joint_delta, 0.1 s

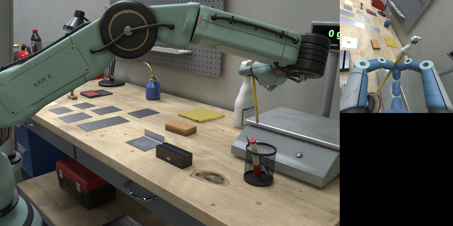R joints -5 45 53 70 92 -17, 588 289 291, -19 93 -31, 98 21 2, 4, tips 0 -14 132, 7 4 132, -7 5 132. Torso joints 278. Camera 390 -602 456, -3 95 -30, 100 4 0

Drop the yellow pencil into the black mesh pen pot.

R507558405511513537496t500502499i496498497m504498497
